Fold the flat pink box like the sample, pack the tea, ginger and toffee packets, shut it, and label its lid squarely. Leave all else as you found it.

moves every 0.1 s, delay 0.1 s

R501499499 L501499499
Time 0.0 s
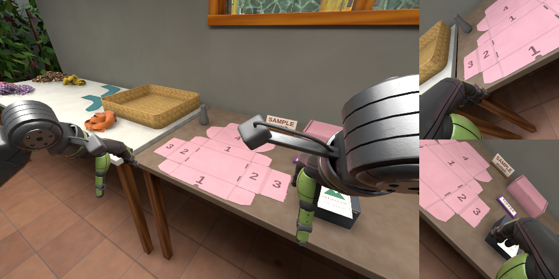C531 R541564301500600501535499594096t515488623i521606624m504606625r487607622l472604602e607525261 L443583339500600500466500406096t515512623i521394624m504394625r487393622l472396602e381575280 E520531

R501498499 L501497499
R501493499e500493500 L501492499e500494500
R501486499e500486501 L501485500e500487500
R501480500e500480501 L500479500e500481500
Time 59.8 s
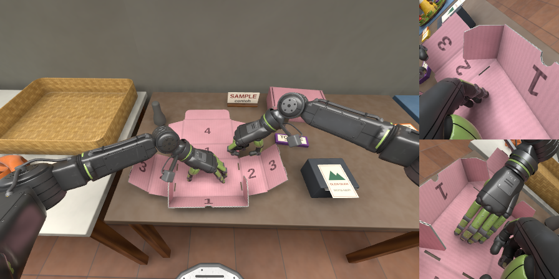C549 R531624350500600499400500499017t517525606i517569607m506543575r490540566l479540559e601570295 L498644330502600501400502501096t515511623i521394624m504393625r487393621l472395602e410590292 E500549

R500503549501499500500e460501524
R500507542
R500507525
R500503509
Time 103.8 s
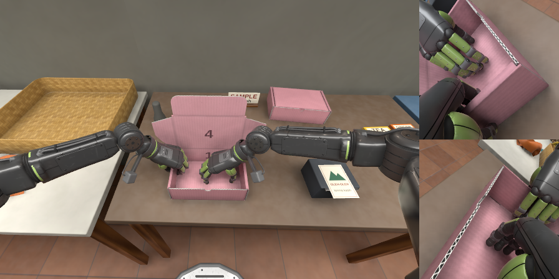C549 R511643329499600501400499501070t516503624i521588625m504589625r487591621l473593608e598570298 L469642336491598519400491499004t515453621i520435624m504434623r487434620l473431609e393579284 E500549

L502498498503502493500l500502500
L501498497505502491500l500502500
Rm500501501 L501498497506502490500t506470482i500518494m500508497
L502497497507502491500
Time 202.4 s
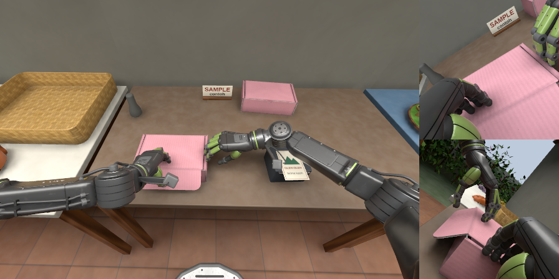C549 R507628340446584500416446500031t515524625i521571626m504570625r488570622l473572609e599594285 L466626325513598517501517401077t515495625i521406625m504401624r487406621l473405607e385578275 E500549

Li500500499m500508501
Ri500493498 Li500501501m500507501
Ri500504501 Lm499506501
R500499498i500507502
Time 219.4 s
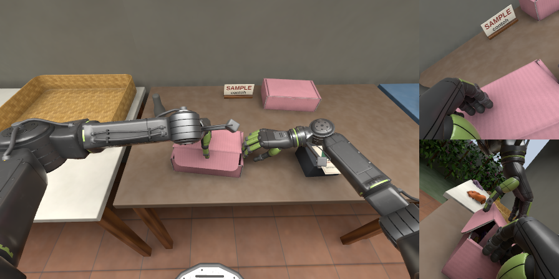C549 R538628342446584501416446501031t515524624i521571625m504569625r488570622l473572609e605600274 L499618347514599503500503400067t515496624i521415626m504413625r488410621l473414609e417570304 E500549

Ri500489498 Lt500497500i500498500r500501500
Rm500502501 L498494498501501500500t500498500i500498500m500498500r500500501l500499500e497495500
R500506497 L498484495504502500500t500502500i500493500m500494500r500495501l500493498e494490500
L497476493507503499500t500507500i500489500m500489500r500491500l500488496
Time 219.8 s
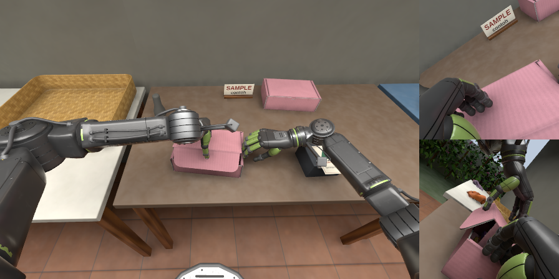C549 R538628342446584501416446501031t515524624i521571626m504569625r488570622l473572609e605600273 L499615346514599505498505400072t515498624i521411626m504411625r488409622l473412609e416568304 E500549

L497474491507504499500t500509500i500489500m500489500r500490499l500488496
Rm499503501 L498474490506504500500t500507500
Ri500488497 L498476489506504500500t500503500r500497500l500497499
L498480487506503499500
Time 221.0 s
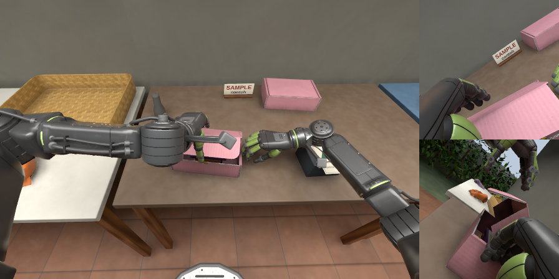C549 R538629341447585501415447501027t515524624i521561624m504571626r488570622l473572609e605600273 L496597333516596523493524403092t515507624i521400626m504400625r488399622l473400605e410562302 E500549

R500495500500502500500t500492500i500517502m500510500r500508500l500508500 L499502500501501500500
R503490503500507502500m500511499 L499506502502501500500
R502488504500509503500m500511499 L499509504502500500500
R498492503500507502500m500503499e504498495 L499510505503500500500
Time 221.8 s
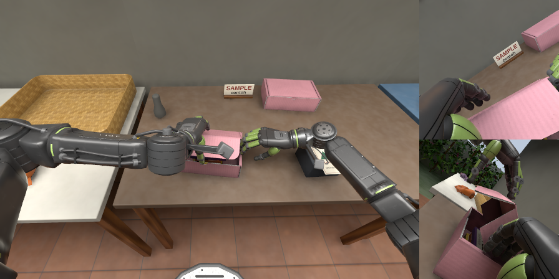C549 R537628344445583507418444510047t514516624i521578626m504578625r488578622l473580609e606601270 L496605337517595528492530405092t515507624i521400626m504400625r488399622l473400605e409567301 E500549

R499509498 L500499499
hold
hold
Ri500498500m500496501
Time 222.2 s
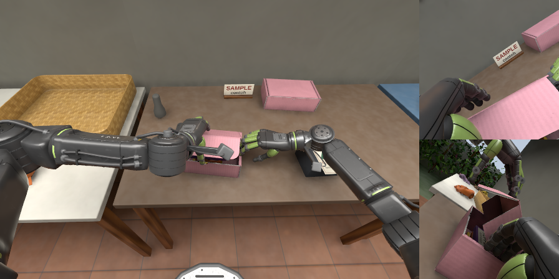C549 R537629344443582508418443510049t514516624i521579626m504581625r488578622l473580609e605602270 L497605338517594528492530405092t515507624i521400626m504400625r488399622l473400605e410567302 E500549

Rm500495501
R499506499 L499498501501500500500
R499507499i500497499m500495500 L499495504503499499500
R499508499m500494500 L499496507504499499500
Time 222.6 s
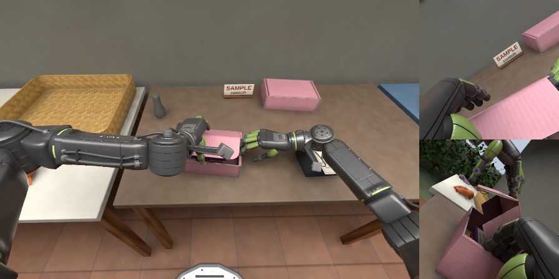C549 R537629345443582508419443510049t514516624i521579625m504580625r488578622l473580609e605602271 L497604339517594530493532406092t515507624i521400626m504400625r488399622l473400605e410567302 E500549

L499501507
Rm500493500 L500506506
L500509504
Rm500492500 L500512503
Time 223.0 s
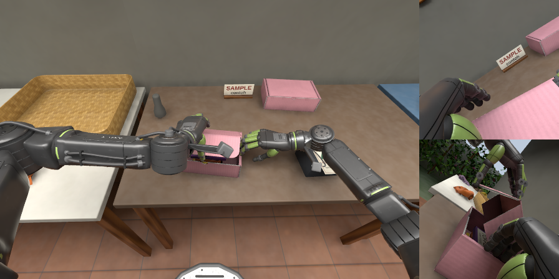C549 R537629345443582508419442509048t514516624i521578625m504580625r488578622l473580609e605602271 L497606342517593532493534406092t515507624i521400626m504400625r488399622l473400605e410569301 E500549

Ri500498500 L500512504
Ri499498501m500491500 L500511506
R499508498 L500512506t500499500
Rm500490500 L500512507e501503500
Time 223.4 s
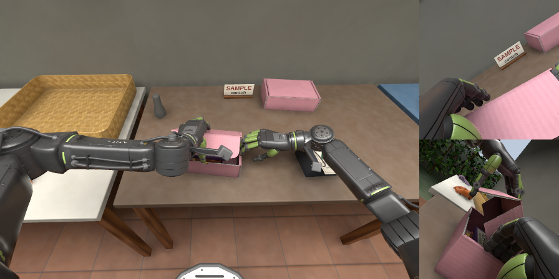C549 R537629345443582508419442509048t514516624i521578626m504580625r488578622l473580609e605602271 L497612344517593532493534406093t515508624i521400626m504400625r488399622l473400605e410572301 E500549

Ri500498500 L501510508
L501509509t500498501
Rm500490499 L501509509t500497501
Rm500489499 L500508510
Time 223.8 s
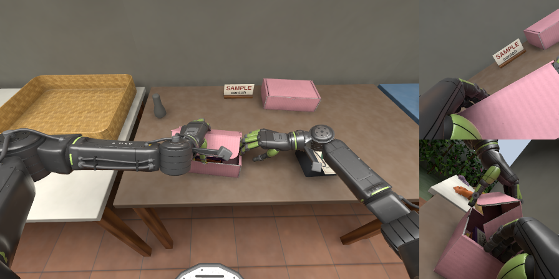C549 R537629345443581508419442509047t514516624i521577626m504579626r488578622l473580609e605602271 L497616348517593532493534406095t515509624i521400626m504399625r488399622l473400605e411573301 E500549

L501508511t500495501
L501506509t500496501m500501500
Ri500499500 Lt500496501
Rm500489498
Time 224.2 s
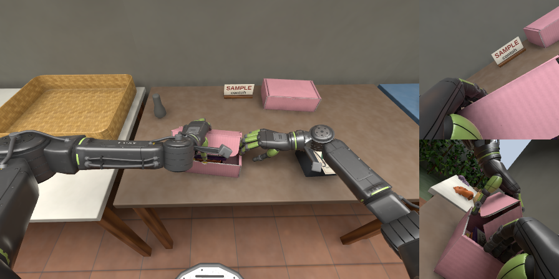C549 R537629345442581508419442509047t514516624i521577626m504579626r488578622l473580609e605602271 L498619351517593532493534406092t515507624i521400626m504399625r488399622l473400605e412574301 E500549

Ri501500499m500488498 L499500501
hold
L499500501499500500500t501497501
R500508498 L500500501497500500500
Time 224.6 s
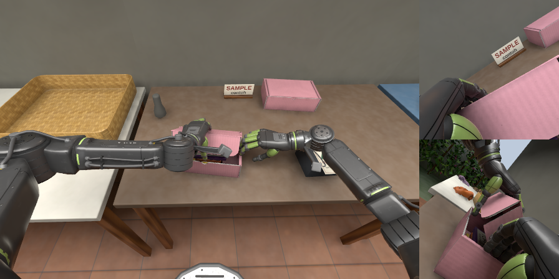C549 R537629345443581508419442509047t514516624i522577625m504579625r488578622l473580609e605602271 L498619351517593532493533406092t515506625i521400626m504399625r488399622l473400605e412574301 E500549

L500501502496501501500m499501501
Rm501488498 L501502502495501501500
Ri499500501 L501503502495501501500r500501500
L500503501495501500500t500496501i500502500m500502500r500501500l500503502
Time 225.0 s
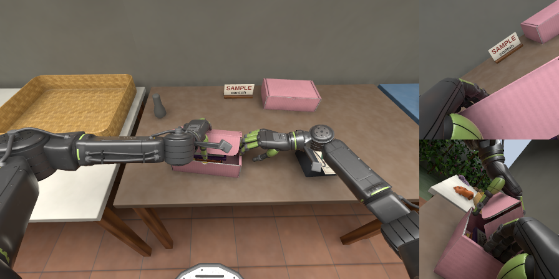C549 R537629345443582508419442509047t514516624i521577625m504579625r488578622l473580609e605602271 L498619352516595526491527404094t515507624i521399625m504398625r488398621l473400605e413573302 E500549

R500508498 L500503501494500500500t500492502i500504501m501504500
Rm500488499 L500504501494500501500
L501506501494501501500r500502501
L501507501494501501500t500494501r500503501e503495503
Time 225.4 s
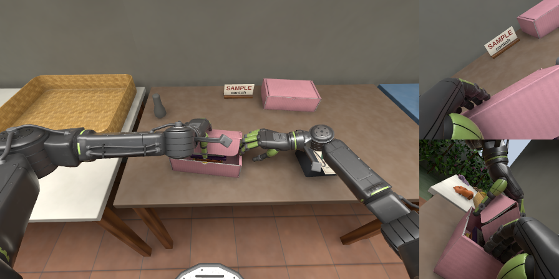C549 R536629345443582508419442509047t514516624i521578626m504578625r488578622l473580609e605602271 L498620352516597519490520403091t515505625i521400626m504399625r488398622l473403606e413572303 E500549

Rm500487498 L500507500493501501500
L500509499493501501500t500495501r500501500
Ri500501500 L500508499494501500500
Rm501488498 L500507499m499503501r500501500
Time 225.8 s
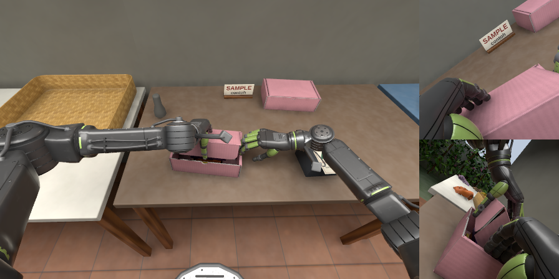C549 R537629345443582508419442509047t514516624i521577626m503578625r488578622l473580609e605602271 L498621352516598514489516402091t515505625i521400626m504398625r488399621l473403606e414570304 E500549

Ri501501499
hold
L500507499
L500505497499499500500t501494501
R500508498i500499501 L499501495504499500500
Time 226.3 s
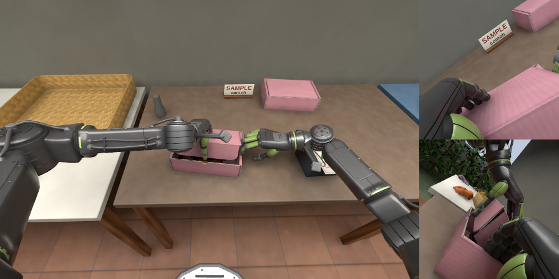C549 R537629345443582508419442510047t514516624i522578625m504578625r488578622l473580609e605602271 L498621352516598515490517402092t515505625i521400626m504398625r488399621l473403606e414571303 E500549

L499498493508499499500t501495501m500505501
L499496493510498498500
L499496494509498498500t501495501i500502500l500501501
L499497495507499499500t500495501
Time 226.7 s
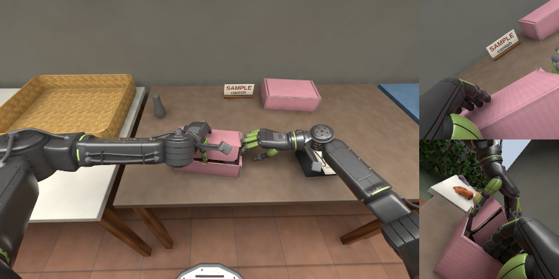C549 R537629345443582508419442510047t514516624i521578626m504578625r488578622l473580609e605602271 L498620350517594528493530405086t515504625i521403626m504402626r488400622l473403606e412574301 E500549

Lt500495501i500501500
R500508498 Lt500495501
L500500501499500500500
L501501502497500500500
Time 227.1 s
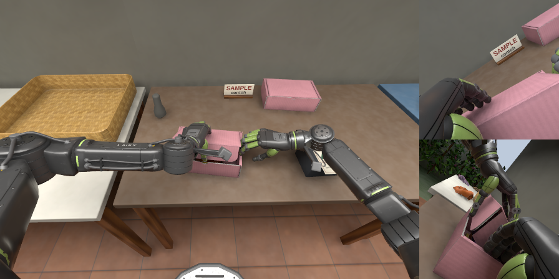C549 R536629345443582508419442510047t514516624i521578626m504578625r488578622l473580609e605602271 L498620349517594530493531405084t514502625i521404626m504402626r488400622l473406607e412575301 E500549

Rm500489498 L501502502495501500500e502494503
L500503501496501501500
L500503500496501501500
L500503500496500501500i500501500
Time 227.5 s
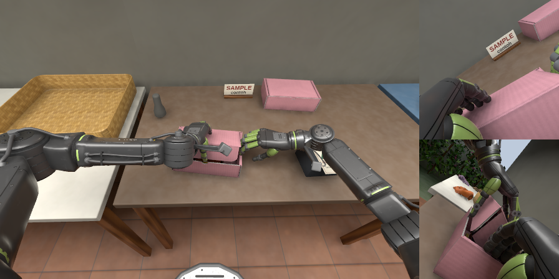C549 R536629345443582508419442509047t514516624i521577626m504577625r488578622l473580609e605602271 L498621350517596525491526404085t514502625i521403626m504401626r488400622l473406607e412573302 E500549

L500504501496500501500
L500505500496501501500
L500504500496501500500
L499504499497500500500
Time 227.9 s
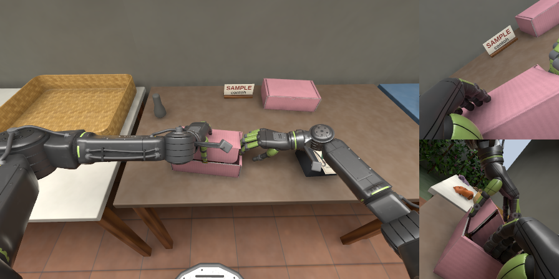C549 R536629345443582508419442509047t514516624i521577626m504577625r488578622l473580609e605602271 L498621350516596521490522403086t515503625i521403626m504400625r488400622l473406607e413572302 E500549

Ri499500500 Lm500503500
L500504499r500501500
Ri499500499 Lt500496500
L500504500497500500500
Rm500490499 L500505500496500500500
L500506500495500501500
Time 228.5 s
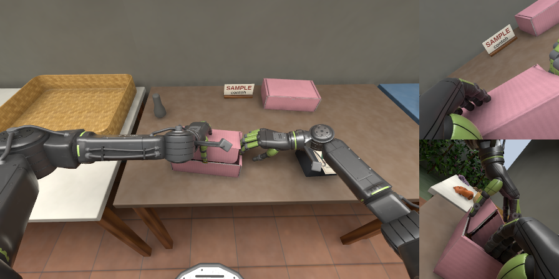C549 R536629345443582508419442509047t514516624i520577625m504578625r488578622l473580609e605602271 L498621350516597520491521403086t515503625i521403626m504400625r488401622l473406607e413572302 E500549

Ri501500501 L500507500494500501500
L499508500494500501500
L499509500494500501500
L499509500494500501500
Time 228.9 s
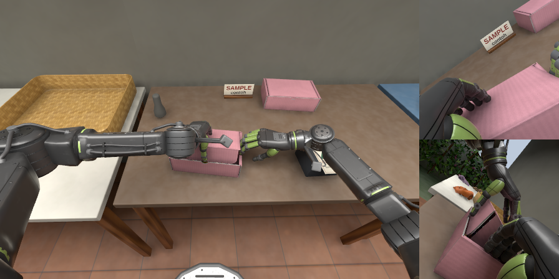C549 R537629345443582508419442509047t514516624i521578626m504578626r488578622l473580609e605602271 L498622350515598516491517402087t515503625i521403626m504400624r488401622l473406607e414571303 E500549

hold
hold
Rm500489498 L499509496t499496501i500501500m500504501
Ri500500499 L498509494t500499500m500501500l500499500
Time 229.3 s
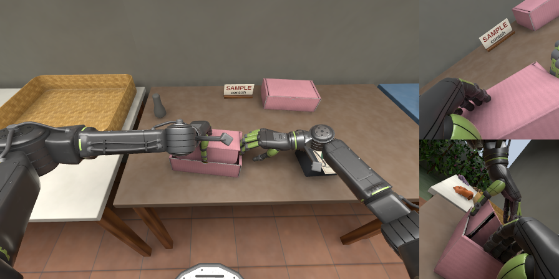C549 R537629345443581508419442510047t514516624i521578626m504578626r488578622l473580609e605602271 L498622351515598514491516402087t514503625i521403626m504399624r488401622l473406607e414571303 E500549

L498509494t500501500i500499500m500499500r500499500
Rm501488497 L498508494t500503500i500499501m500499500r500498500l500497499
Lt500504499i500497500m500497500r500498501l500496498
L499507495t501506498i500497499m500497501r500496501l499491495
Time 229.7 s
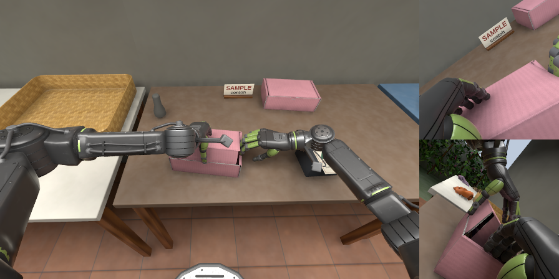C549 R537629345442581508419442509047t514516624i521578625m504578626r488578622l473580609e605602271 L498622349515598514491515402096t514506625i521397625m505394623r488396621l473404606e413571303 E500549

Ri500500501 L499507496i499497499m499499502
Rm500488497 Lt500503499r499498501
Lm499502502r499500501
Lt500501500i500499500m499504502r499502501
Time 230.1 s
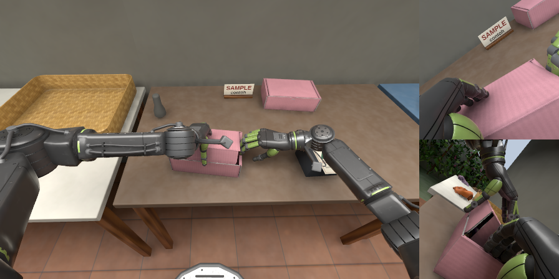C549 R537629345442581508419442510047t514516624i521578626m504578626r488578622l473580609e605602271 L498622348515598513491515402096t515512623i521393624m504390624r488390621l473399604e413571303 E500549

Lm499505502
R499508499498500498500 L499507497m499506502
R500508498499500500500i500500499m500487496 L499507496496501500500m499506502r500503500
R501508498499500500500 L499508495i499500500m499507502r500504500
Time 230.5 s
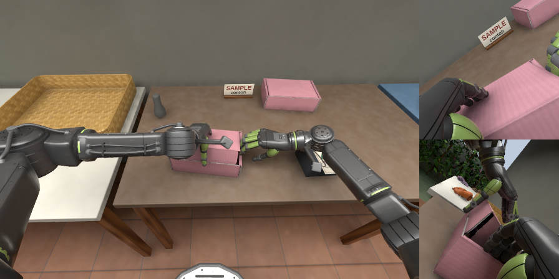C549 R537629345441580509420440509047t514516624i521578626m504578626r488578622l473580609e605602270 L498622348515598513490515402096t515512623i521393624m504389625r487391621l473399604e413571303 E500549

R501507499499500500500 L499508494i500501500m500508502
L499509493495501500500i500501500m500509502r500504501
L499509493m499510502r500505501
L500509493m499512502r500505502
